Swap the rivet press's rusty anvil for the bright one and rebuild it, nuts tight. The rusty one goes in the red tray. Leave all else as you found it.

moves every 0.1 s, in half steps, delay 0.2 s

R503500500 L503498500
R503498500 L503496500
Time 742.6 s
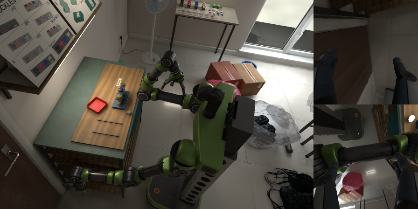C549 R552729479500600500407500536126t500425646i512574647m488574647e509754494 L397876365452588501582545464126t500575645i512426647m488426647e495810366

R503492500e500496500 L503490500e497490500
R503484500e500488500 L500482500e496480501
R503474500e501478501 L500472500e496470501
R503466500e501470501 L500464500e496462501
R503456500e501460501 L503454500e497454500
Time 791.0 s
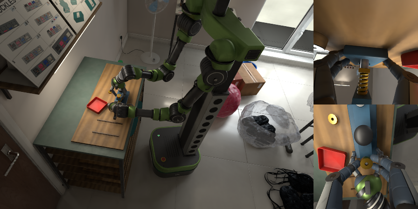C549 R462762491500600500599500486023t500480646i512519647m488520647e544742534 L462788488511569571401501514080t500549645i512449646m488455645e560743444

hold
Rt500509497i500494498m500492498
Rt500507498i500495499m500493498
hold
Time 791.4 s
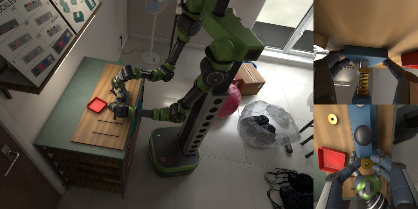C549 R462762491500600500599500486021t500481645i512519646m488520646e544742534 L462788488511569571401501514080t500549645i512449646m488455645e560743444

R502498498
hold
hold
R504488499 L504504499t500477498i500520499m500517498
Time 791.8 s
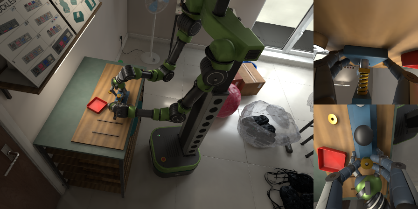C549 R462762491500600500599500486021t500481645i512519646m488520647e544742534 L462788488511569571401501514080t500549645i512449646m488455645e560743444

R502476500 L504502499t500501500i500500501m500501500
R500460500t500509497i500494498 Lt500501500i500499500m500498500
R495452503t500508497i500495498m500494498 L504500497t500502500i500498500m500497500
R477462517 L501490485t500503500i500497500m500495500
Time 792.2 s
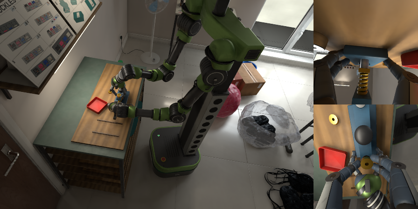C549 R462760491500600500599500486021t500481645i512519646m488520647e543742534 L462788488511569571401501514083t500551645i512447646m488455645e560743444

R454480532t500507498 L500474471t500507500i500493500m500488500
R431512549t500507498i500494499m500492498 L496450450t500513500i500490500m500482500
R414540559t500508497i500493498 L492430430t500509500i500494500m500488500
R413570561t500507498i500494499m500493498 L488422413t500504500i500498500m500495500
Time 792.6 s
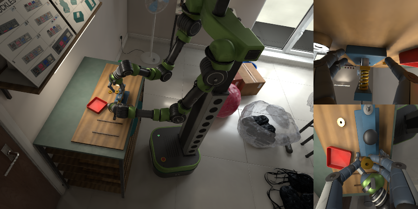C549 R457755494500600500599500486021t500481645i512519646m488520647e539740533 L462786485511570571401500514095t500556645i512442646m488447646e560743444

R420590557t500508498i500494498m500492498 L485424399i500501500
R438608546t500509497i500493498m500491497 L484436385m500501501
R457616531t500510496i500492497 L484448375
R475610519 L484462366
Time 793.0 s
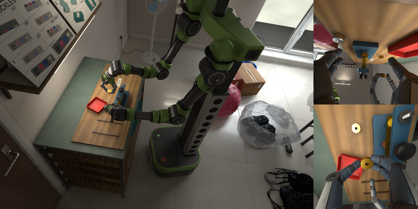C549 R442767503501600500599499486021t500481645i512519647m488520647e534739535 L460774470510570571401500514108t500563645i512438646m488438646e558743441

R488594511 L484474362
R495570507t500510497m500490497 L481484361
R501550504 L481488359
R502528502t500508497i500494498m500492497 L481492359
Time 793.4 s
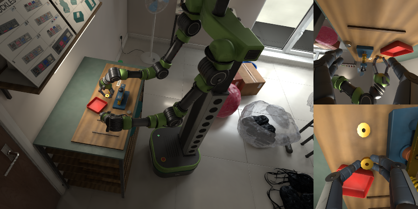C549 R438784506501600500599499486021t500482645i512519646m488520647e534739538 L456768448510570571401500514107t500563645i512439646m488439647e551740433

Rt500507498i500495499m500493498 L483492359
L484494364
L486494372
L487494399
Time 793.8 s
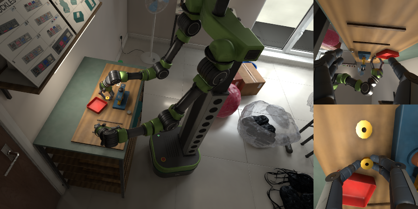C549 R437789507500600500599500486021t500481645i512519646m488520647e535739538 L453767424510569571401500514107t500563645i512439646m488439647e543733422

L491494428
L496496460
hold
hold
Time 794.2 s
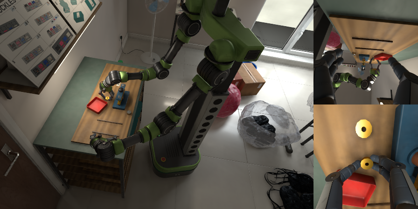C549 R438789506500600500599500486021t500481645i512519647m488520647e535739538 L451766407510569571401500515107t500563645i512439646m488439647e536726412

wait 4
R501498504 L503498504
hold
hold
hold
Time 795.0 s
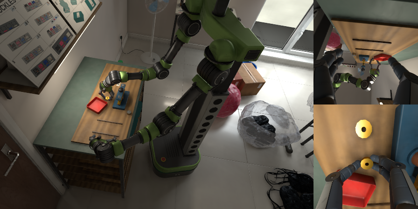C549 R438789507500600500599500486021t500481645i512519647m488520647e535739538 L450766406510570571401500514107t500563645i512439646m488439647e535724411

R500500502t500505499i500496499m500495499
R502502502t500502500i500499500m500498500
Rt500499500i500501500m500501500
R502498502t500498500i500502500m500502500
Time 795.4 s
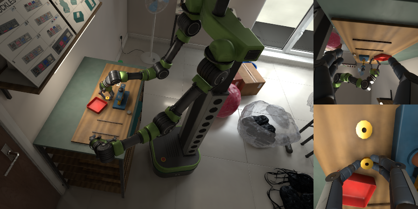C549 R437789507500600500599500486022t500481645i512519647m488520647e535739538 L450766406510570571401500514107t500563645i512439646m488439647e535724411

R502488502t500497500i500503500m500503500
R502474502t500496500i500504500m500504500
R502452502t500488500i500512500m500511500
R504432501t500481500i500519500m500518500
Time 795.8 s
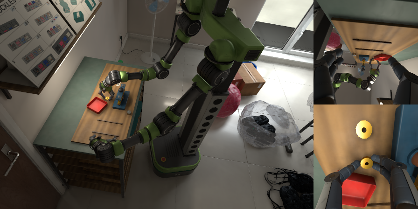C549 R438789507500600500599500486027t500478646i512522647m488523647e535739538 L450766406510570571401500514107t500563645i512439646m488439647e535724411

R513410501t500483500
R519394502
R527384501
R531382500
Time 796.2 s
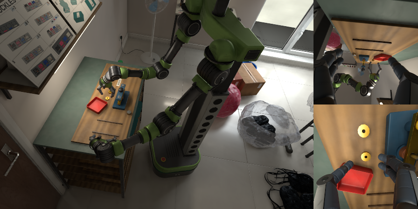C549 R438777507500600500599500486062t500460646i512539647m488539647e534739538 L450766406510570571401500514107t500563645i512439646m488439647e535724411

R535396499
R539416500
R543444501
R551464500
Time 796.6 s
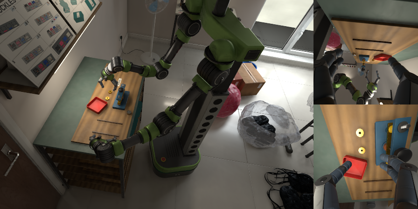C549 R443759506500600500599500486066t500458646i512541647m488541647e533739537 L450766406510570571401500514107t500563645i512439646m488439647e535724411

R567478498
R581486497
R585498499
R577508498
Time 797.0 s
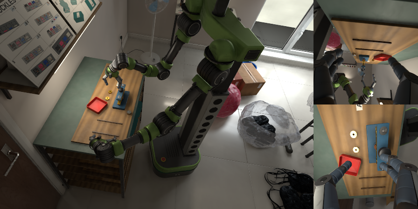C549 R452753506500600500599500486066t500458646i512541647m488541647e536740537 L450766406510570571401500514107t500563645i512439646m488439647e535724411

R555518501
R531522500
R513518501
hold
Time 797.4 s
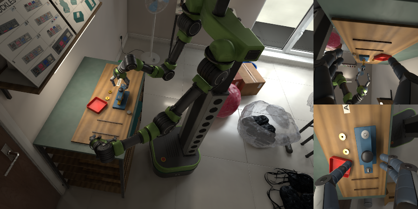C549 R464754505500600500599500486066t500458646i512541647m488541647e545743539 L451766406510570571401500514107t500563645i512439646m488439647e535724411

hold
hold
hold
R503512504t500505500i500495500m500495500
R501526506
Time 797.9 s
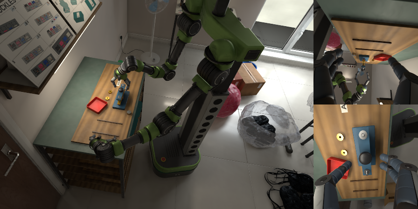C549 R465756505500600500599500486066t500457646i512541647m488541647e547744540 L450766406510570571401500514107t500563645i512439646m488439647e535724411

R501548506t500505500i500495500
R501562506t500505500i500495500m500495500
R503560505t500505500i500495500m500495500
R503548504t500505500i500495500m500494500
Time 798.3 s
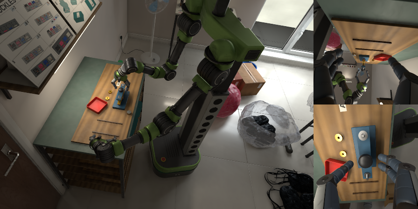C549 R465761506500600500599500486057t500462646i512536647m488537647e549744541 L450766406510570571401500514107t500563645i512439646m488439647e535724411

R503528504t500505500i500494500m500494500
Rt500505500i500494500m500494500
Rt500506500i500494500m500494500
Rt500506500i500494500m500494500
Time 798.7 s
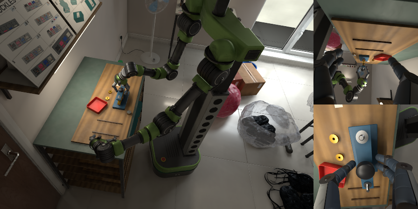C549 R465769506500600500599500486045t500468646i512530647m488530647e552745543 L450766406510570571401500514107t500563645i512439646m488439647e535724411

R500498502t500506500i500494500m500494500
Rt500506500i500494500m500494500
Rt500503500i500494500m500494500
Rt500502499i500498499m500498499
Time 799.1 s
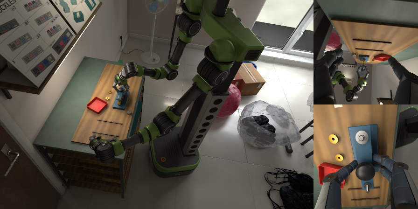C549 R465769506500600500599500486031t500475646i512523647m488523647e552745543 L450766406510570571401500514107t500563645i512439646m488439647e535724411

Rt500510496i500492497m500492497
Rt500519493i500486495m500486495
Rt500525489i500481493m500481493
Rt500524490
Rm500481493
Rt500522491
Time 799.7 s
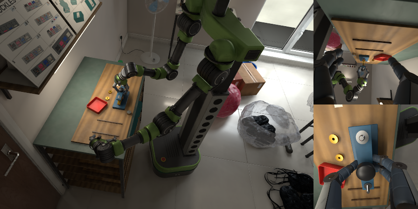C549 R465769506500600500599500486026t500478645i512521647m488521647e552745543 L450766406510570571401500514107t500563645i512439646m488439647e535724411

hold
hold
R502496502
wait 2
R502484502
R502472502
R502456502
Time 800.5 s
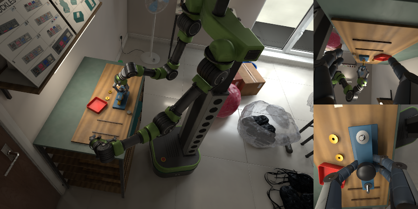C549 R465769506500600500599500486026t500478645i512521647m488521647e552745543 L450766406510570571401500514107t500563645i512439646m488439647e535724411

R502448502
R499436496
R495428487
R484430462
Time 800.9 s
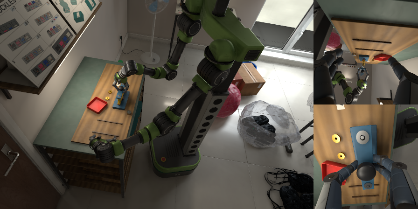C549 R465764506500600500599500486026t500478645i512521647m488521647e551745542 L450766406510570571401500514107t500563645i512439646m488439647e535724411

R475440440
R473458430
R474476432
R474496434
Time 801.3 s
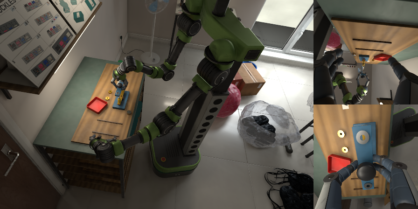C549 R462753501500600500599500486026t500478645i512521647m488521647e543742537 L450766406510570571401500514107t500563645i512439646m488439647e535724411

R471514428 L503496504
R466528413
R458538398
R454542387
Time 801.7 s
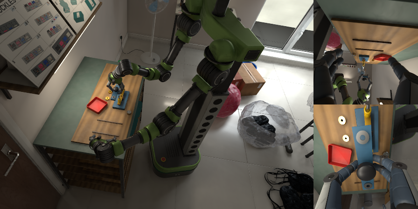C549 R457752489500600501599500486026t500478645i512521647m488521647e537738530 L450766406510570571401500514107t500563645i512439646m488439647e535724411

R453544383
R453544381
R453544383498502500500
R454546387
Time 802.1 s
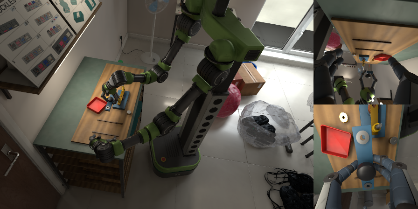C549 R449760471501600501599499486026t500478645i512521647m488521647e530732520 L450766406510570571401500514107t500563645i512439646m488439647e535724411

R458550396
R469554421
R481558447
R490558473
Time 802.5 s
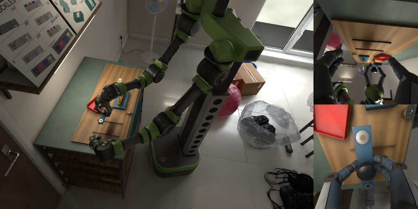C549 R441768451501600501599499485026t500478645i512521647m488521647e521720507 L450766406510570571401500514107t500563645i512439646m488439647e535725411

R498558490
R500554500
R503552504
R503544504
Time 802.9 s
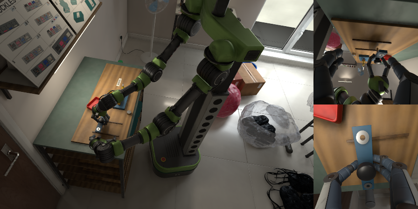C549 R438779443501600501599499485026t500478645i512521647m488521647e517712501 L450766406510570571401500514107t500563645i512439646m488439647e535725411

R503538504
R503522504t500521492i500480492m500480492
R503508504
hold
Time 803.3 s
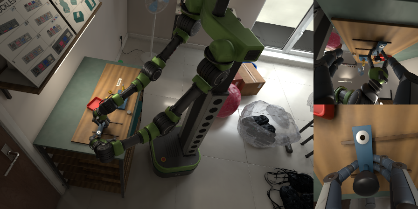C549 R438788444501600500599499485026t500478645i512521647m488521647e516709500 L450766406510570571401500514107t500563645i512439646m488439647e535725411

hold
hold
hold
hold
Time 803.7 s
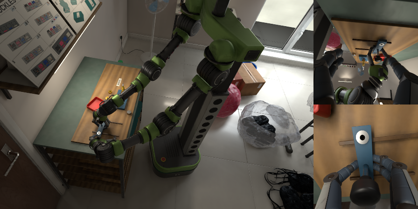C549 R438790443501600500599499485026t500478645i512521646m488521647e515708499 L450766406510570571401500514107t500563645i512439646m488439647e535725411

R505494505
hold
hold
hold
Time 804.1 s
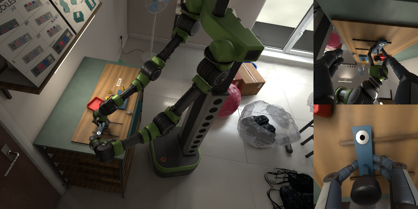C549 R438790443501600500599499485026t500478645i512521646m488521647e515708499 L450766406510570571401500514107t500563645i512439646m488439647e535725411

hold
R503498504t500516494i500485495m500485495
Rt500506499i500495499m500495499
Rt500499500i500501500m500501500
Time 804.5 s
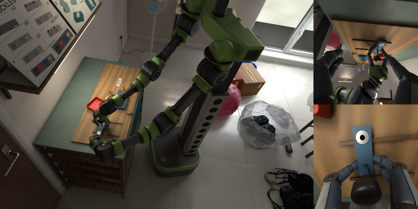C549 R438790444501600500599499485026t500478645i512521646m488521647e515709499 L450766406510570571401500514107t500563645i512439646m488439647e535725411

Rt500498500i500502500m500502500
R505486505t500497500i500503500m500503500
R505470505t500497500i500504500m500504500
R505444505t500488500i500512500m500512500
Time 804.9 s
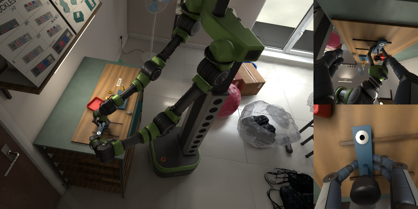C549 R438790444501600500599499485030t500475645i512523647m488523647e515708499 L450766406510570571401500514107t500563645i512439646m488439647e535724411

R503420504t500487500i500514500m500514500
R503402504
R503394504t500495500
R506402511
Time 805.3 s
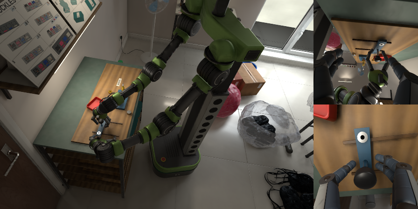C549 R438782444500600500599500485050t500466645i512532647m488533647e517712501 L450766406510570571401500514107t500563645i512439646m488439647e535724411

R510416520
R520436549t500499500
R532450577
R544462605
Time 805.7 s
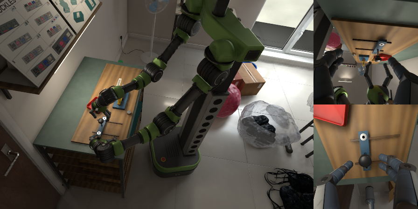C549 R439766445500600500599500485060t500461645i512538647m488538647e519715503 L450766406510570571401500514107t500563645i512439646m488439647e535724411

R554468622
R557474629
R558478633502498500500
R558480631
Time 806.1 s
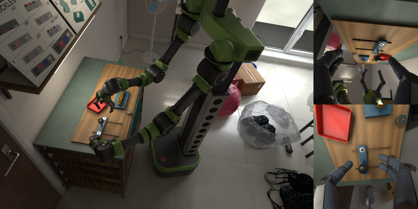C549 R445759459500600500599500485061t500460645i512538647m488538647e525726513 L450766406510570571401500514107t500563645i512439646m488439647e535724411

R558484631
R556492631
R555504627
R548524613
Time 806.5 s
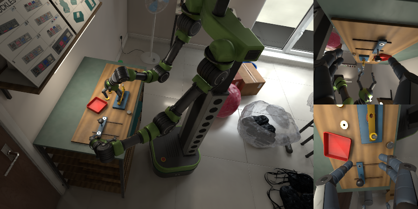C549 R454755481500600500599500486061t500460645i512538647m488538647e535736526 L450766406510570571401500514107t500563645i512439646m488439647e535724411

R540540594
R530544567
R522536545500500500500
R512522526
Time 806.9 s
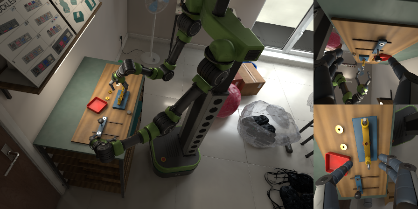C549 R463758500500600500599500486061t500460645i512538647m488538647e545743538 L450766406510570571401500514107t500563645i512439646m488439647e535724411

hold
R503502505
hold
hold
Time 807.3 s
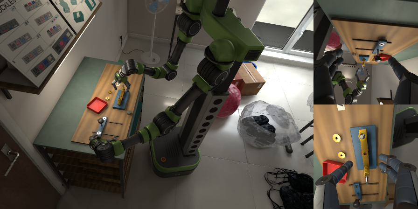C549 R465763506500600500599500486061t500460645i512538647m488538647e550745542 L450766406510570571401500514107t500563645i512439646m488439647e535724411

hold
hold
R500500500
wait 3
R500510500t500504500i500496500m500496500
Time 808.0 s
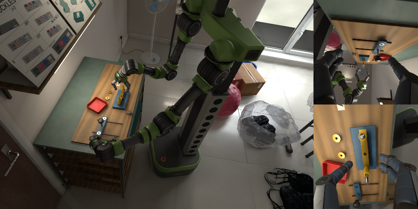C549 R465763506500600500599500486061t500460645i512538647m488538647e550745542 L450766406510570571401500514107t500563645i512439646m488439647e535724411

R500522500t500505500i500495500m500495500
R500542500t500505500i500495500m500495500
R500558500t500505500i500495500m500495500
R500568500t500505500i500495500m500494500
R502568502t500505500i500495500m500494500
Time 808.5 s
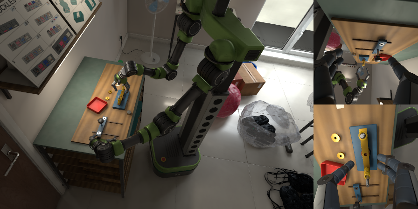C549 R464766505500600500599500486053t500465645i512534647m488534647e551745542 L450766406510570571401500514107t500563645i512439646m488439647e535724411

R502556502t500505500i500495500m500494500
R503540504t500505500i500494500m500494500
R502522502t500505500i500494500m500494500
Rt500505500i500494500m500494500
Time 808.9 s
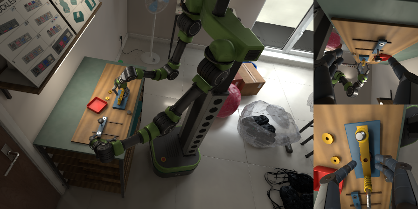C549 R464778505500600500599500486041t500470645i512529647m488528647e554746544 L450766406510570571401500514107t500563645i512439646m488439647e535724411

Rt500505500i500494500m500494500
Rt500505500i500494500m500494500
Rt500505500i500494500m500494500
Rt500505500i500494500m500494500
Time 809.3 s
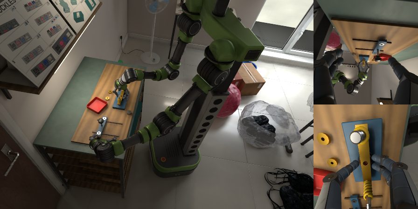C549 R464781505500600500599500486028t500476645i512522647m488521647e555746544 L450766406510570571401500514107t500563645i512439646m488439647e535724411

Rt500501500i500499500m500498500
Rt500505498i500495498m500495498
Ri500496498
Rt500507498i500494498m500494498
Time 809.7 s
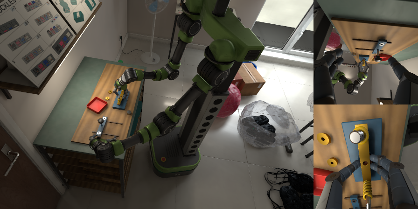C549 R464780505500600500599500486020t500480646i512517647m488517648e555746544 L450766406510570571401500514107t500563645i512439646m488439647e535724411

R501500504t500507498m500493498
Ri500494498
Rt500508498i500493498m500492497
hold
Rt500510497i500492498m500490497
Ri500491497m500490496
Rt500511496i500490497m500489496
hold
Rt500513495i500489496m500488496
hold
